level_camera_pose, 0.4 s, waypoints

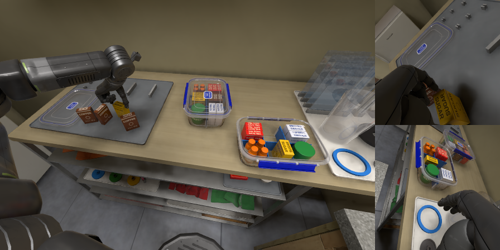R 594 314 161, -1 100 0, -83 0 56, 96, tips 15 -12 123, 21 106 124, 4 106 125, -13 107 122, -28 104 102. L -297 399 496, 0 100 0, 93 0 -37, 42, tips 15 -8 124, 15 -86 125, 6 -43 74, -10 -40 66, -21 -39 60. Base. Head 19 43. Camera 1335, -2 74 68, 100 3 0
R648579290499600500417500556096t500500500i500500500m500500500r500500500l500500500 L426600374500600500593500463042t500500500i500500500m500500500r500500500l500500500 B500500500 E500500

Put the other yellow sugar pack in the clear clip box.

R648578290499600500417499556096 L426601374500600500593500463039i503508500
